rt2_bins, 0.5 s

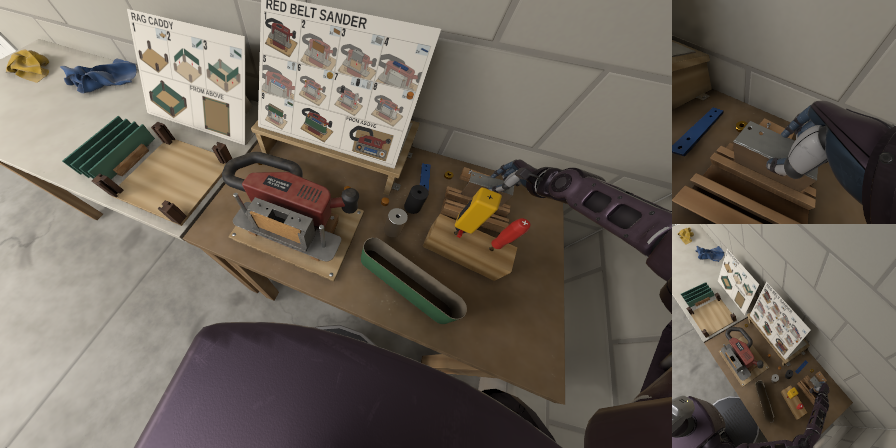R 643 -242 89, 8 42 -91, 100 -9 5, 21, tips 12 16 104, 11 62 105, 5 38 52, -9 36 47, -18 35 43. Base. Head 19 61. Camera 114 18 626, 45 15 -88, 32 -95 0

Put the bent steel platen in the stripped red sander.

0 128 128 131 128 128 128 234 128 120 132 127 135 132 128 128 128 128 128 128 128 128 128 128 128 128 128 128
